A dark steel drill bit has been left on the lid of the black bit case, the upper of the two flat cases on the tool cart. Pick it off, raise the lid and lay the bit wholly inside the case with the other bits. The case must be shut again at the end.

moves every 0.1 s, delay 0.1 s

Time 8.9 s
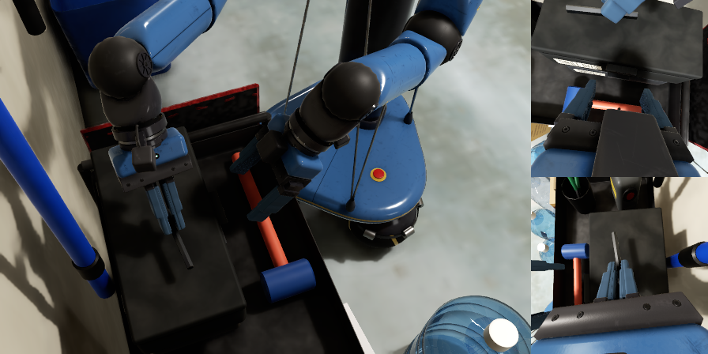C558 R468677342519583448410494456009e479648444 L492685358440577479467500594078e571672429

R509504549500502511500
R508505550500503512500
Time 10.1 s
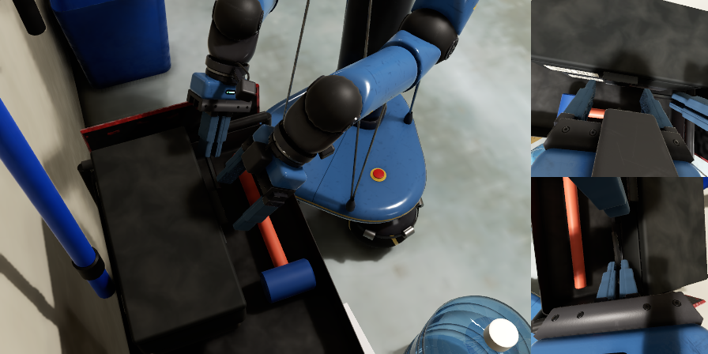C558 R475698384476580445421451463009e499683489 L485690356440577479467500594078e568670428

R496503499 L495503499
hold
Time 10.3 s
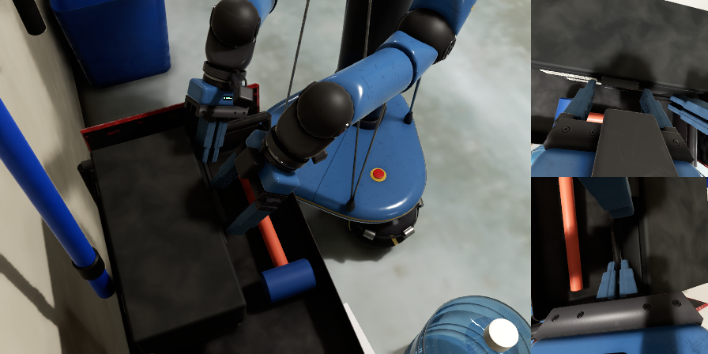C558 R474699383476580445421451463009e499683489 L484691355440577479467500594078e567670428

hold
hold
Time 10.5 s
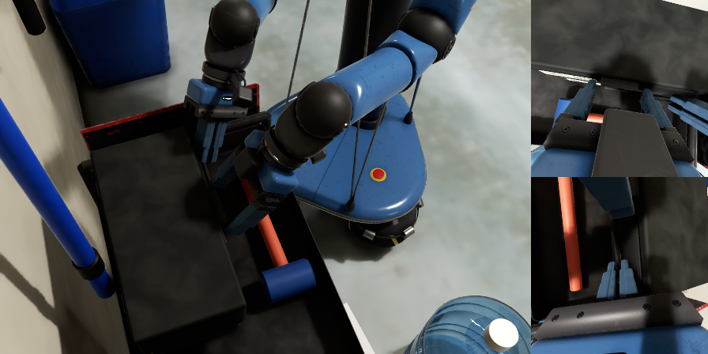C558 R474699383476580444421451463009e499683489 L484691355440577479467500594078e567670427

hold
L498501499
R499499500 L496502499500500500460
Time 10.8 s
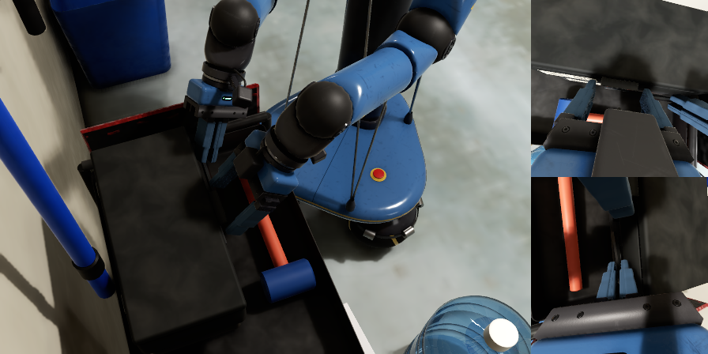C558 R473699383476580445421451463009e499683489 L484691355440577479467500594078e567670427

L497501500500500500460
L499499500500500500460
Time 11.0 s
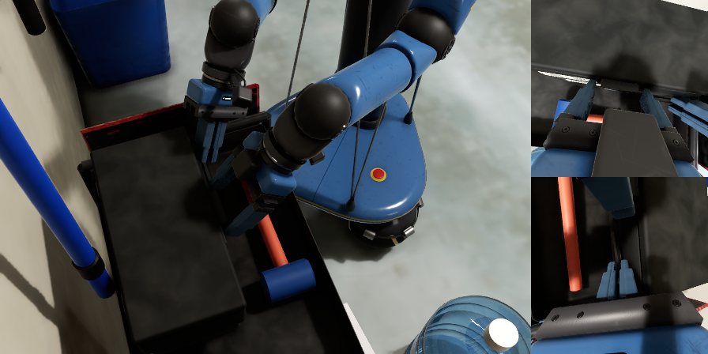C558 R473699383476580445421451463009e499683489 L483692355440577479467500594078e567670427

R500500500 L500499500
L501500500500500500460
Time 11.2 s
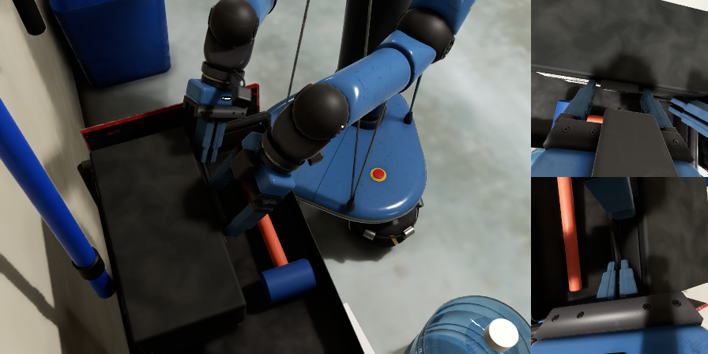C558 R473699383476580445421451463009e499683489 L482692355440577479467500594067e566669427

L500500501500500500460
L500500501500500500490
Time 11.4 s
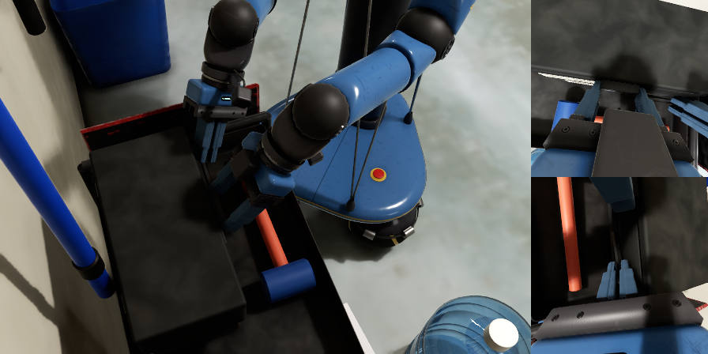C558 R473699383476580444421451463009e499683489 L483692355439577479467500594060e566669427

R499499500 L500500501500500500490
R497499499 L500500500500500500490
hold
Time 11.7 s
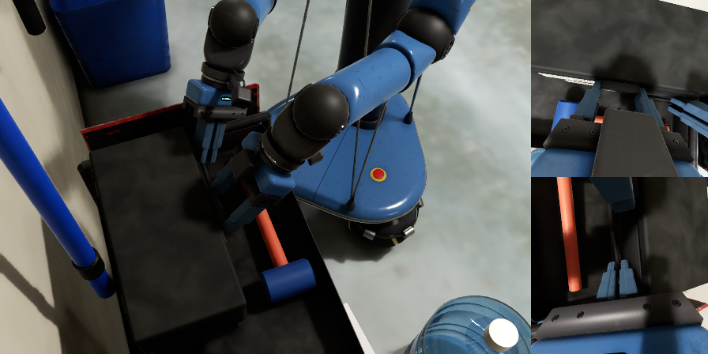C558 R473699383476580445421451463009e499683489 L483692355439577478467500594060e566669427

R498499499
R498499500 L501497500
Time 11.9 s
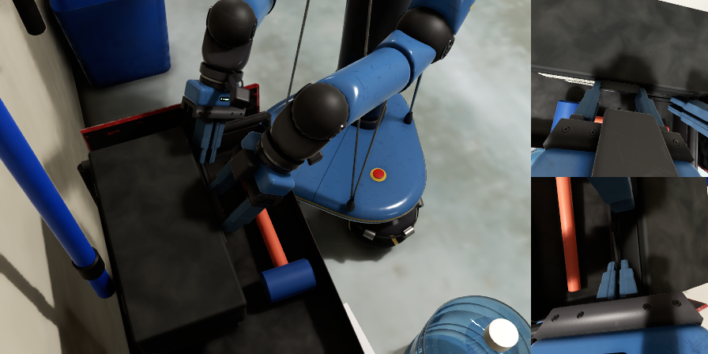C558 R473699383477580445421451463009e498683488 L482692355440577478466500594060e566669427

L501494500
L500490500
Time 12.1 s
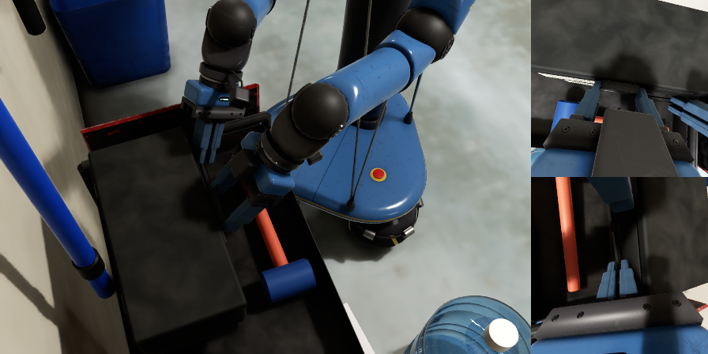C558 R473699383477580445421451463009e498683488 L482692355440577478466500594060e566669427

L500487500500501501500
L500485500
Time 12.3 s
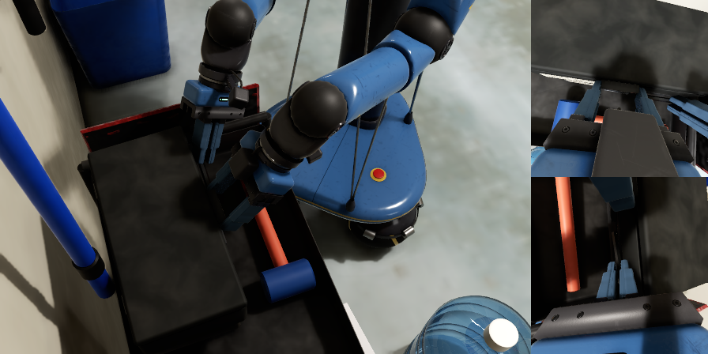C558 R472699383477580445421451463009e498683488 L482691355440577478466500594060e566669427

L500488500
L500492500
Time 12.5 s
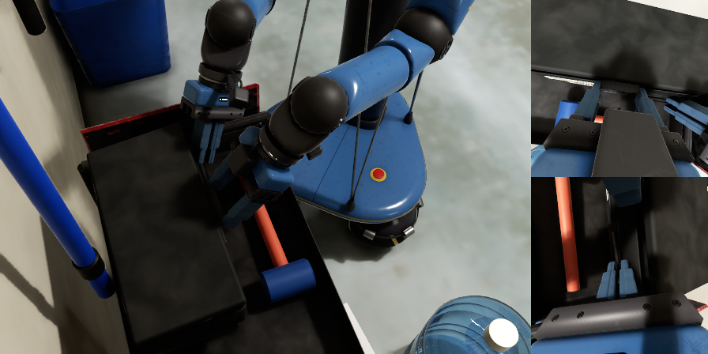C558 R472699383477580444421451463009e498683488 L482687355440577479466499594060e565668426

hold
hold
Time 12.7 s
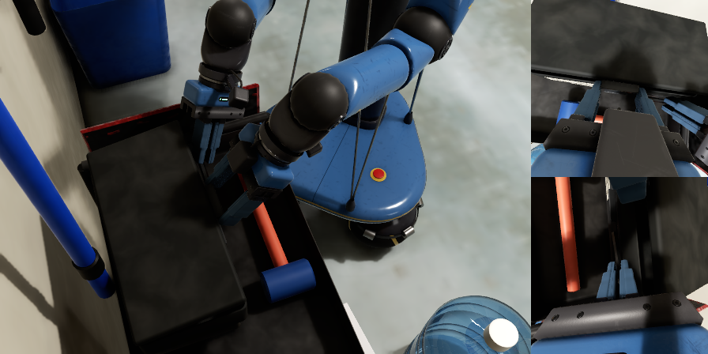C558 R472699383477580444421451463009e498683488 L482686355440577479466499594060e565668426

hold
R503498502 L499492500499501501507
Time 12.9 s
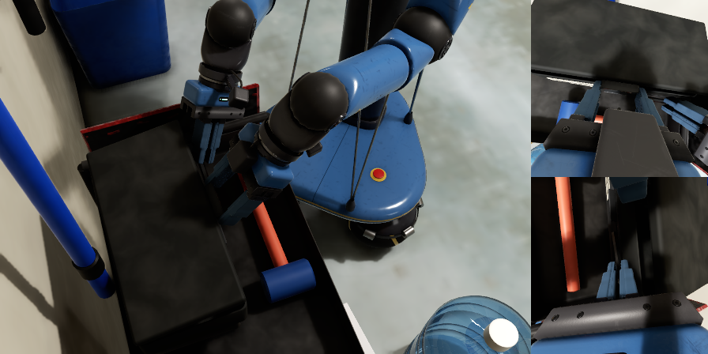C558 R472699383477580444421451463009e498683488 L482686355440577479466499594060e565668426

R508495503500500499500 L498484499
R513487503500500496500 L493473498
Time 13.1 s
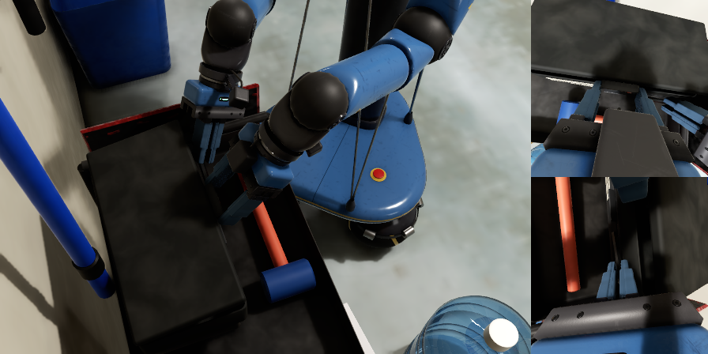C558 R473698383476580445421451463009e499683489 L481685355440577479466499594060e564667425

R514481503500501491500 L489466496
R511476501499502487500 L484462495
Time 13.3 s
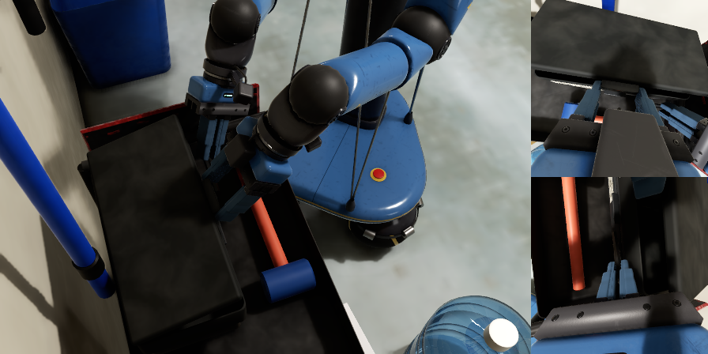C558 R475696384478580444420453463009e499683488 L480680354439577479466499594060e563666424

R505475498499502485500 L480462493
R500478494500502484500 L476465492
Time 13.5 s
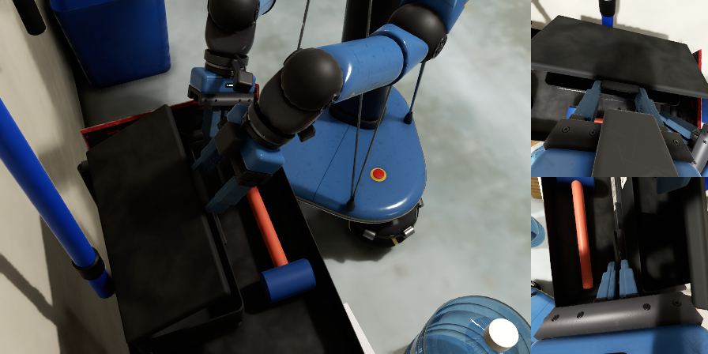C558 R478691384485582444415461465009e498682486 L477672353439577479466500594060e559661421

R495481492501502484500 L473468491
R487489488501502485500 L470472490
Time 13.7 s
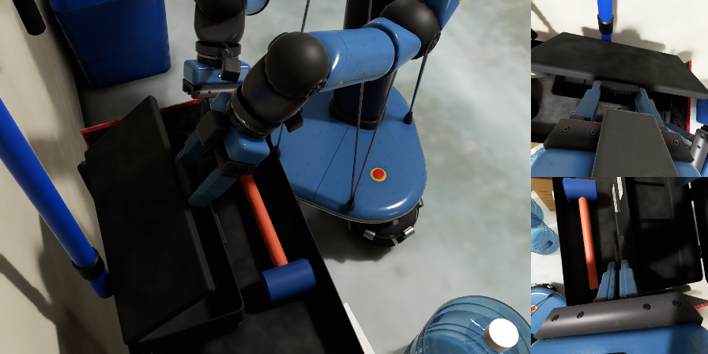C558 R478685382497583444409474467009e494679479 L470663351440577479467500594060e552652415

R479497484500502486500 L469475489
R475502482500502487500 L469480489
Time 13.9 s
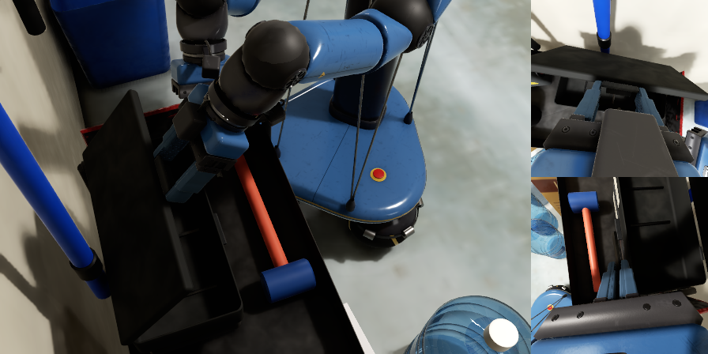C558 R474684379505583445407485468009e490677475 L464657348440577479467499594060e547644413

R474504483500502489500 L473484491
R480504487500501492500 L481490493
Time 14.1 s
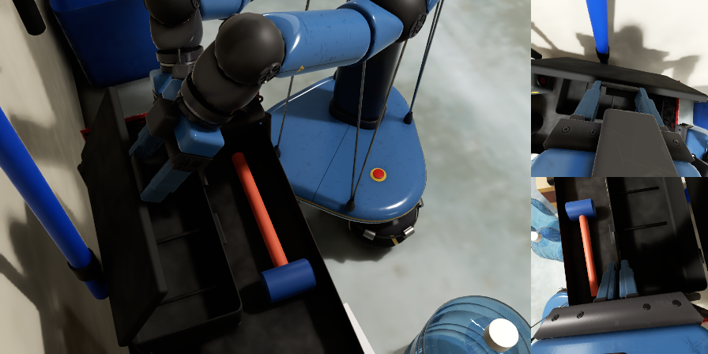C558 R469685375513583445405494469009e486674472 L457654346440577479467500594060e543637411

R487502491500501495500 L489493496
R494501496 L496496499
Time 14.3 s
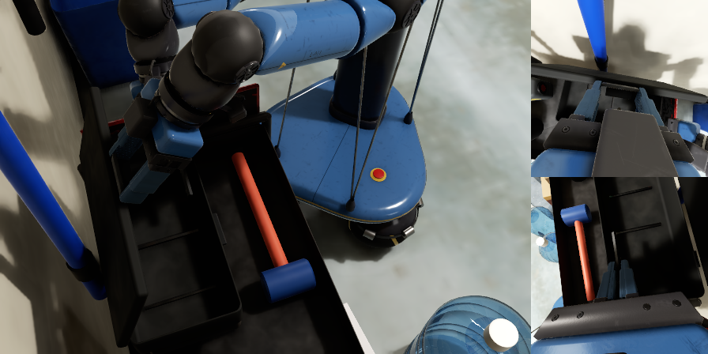C558 R465686373516582445405499469009e484673471 L454652345440577479467500594060e542635410

hold
hold
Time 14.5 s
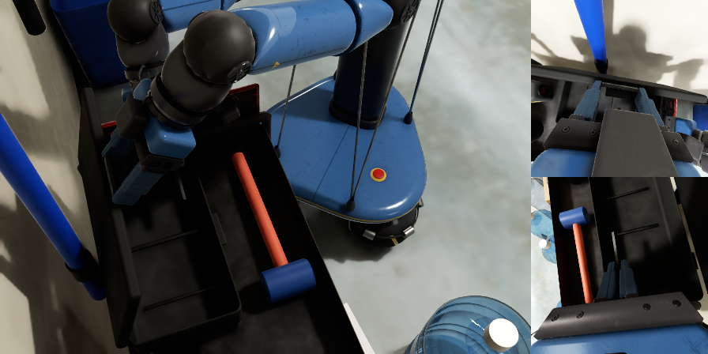C558 R463686372517582445405500470009e483672470 L452652344440577479466500594060e541633410

hold
hold
